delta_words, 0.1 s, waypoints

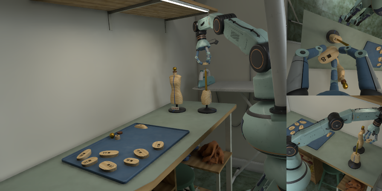R 416 93 1511, 6 96 -28, -75 -14 -64, 39, tips 0 -32 146, 19 11 145, -25 14 146. Base. Camera 419, -2 19 98, 100 9 0

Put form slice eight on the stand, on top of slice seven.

R left 1 up 1 near 1 tipaway 0 close 14t500504499i500499500m503495498 B499516500
